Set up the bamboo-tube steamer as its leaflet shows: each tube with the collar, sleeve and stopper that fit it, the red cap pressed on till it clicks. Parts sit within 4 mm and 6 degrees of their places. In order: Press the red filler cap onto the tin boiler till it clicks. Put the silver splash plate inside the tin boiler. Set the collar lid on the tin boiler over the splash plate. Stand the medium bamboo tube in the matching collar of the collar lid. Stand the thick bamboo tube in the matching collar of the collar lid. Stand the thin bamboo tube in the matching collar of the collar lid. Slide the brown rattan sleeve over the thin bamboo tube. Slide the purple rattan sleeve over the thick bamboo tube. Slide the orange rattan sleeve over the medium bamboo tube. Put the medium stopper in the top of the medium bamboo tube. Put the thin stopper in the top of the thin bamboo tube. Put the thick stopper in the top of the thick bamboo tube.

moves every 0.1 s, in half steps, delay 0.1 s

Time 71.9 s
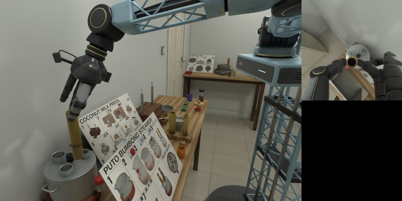C519 R442555380458589482462500592026t500474675i530603673m500524677r470595676e580475361

hold
R484502491
R469504483503500501500
R458510478e475528510
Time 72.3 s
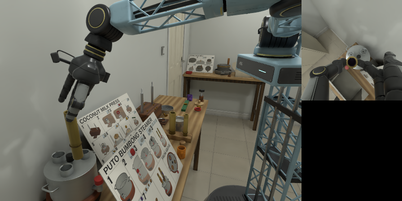C519 R440555379458589482462500592026t500474675i530603673m500524677r470595676e579475361

R461516479504500502500
R473520485
R485520493
R496520501
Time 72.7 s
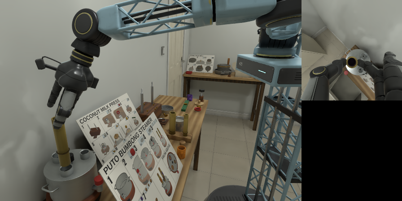C519 R432559375458589485462498592026t500474675i530603673m500524677r470595676e574480363

R500516500
R502516499
R502516499
R501520502
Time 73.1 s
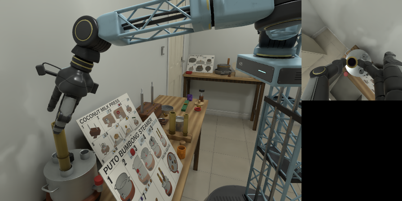C519 R432563375458589484462498592026t500474675i530603673m500524677r470595676e573482363

R501520502e499514498
R501520502e501518497
R500518500
R500512500
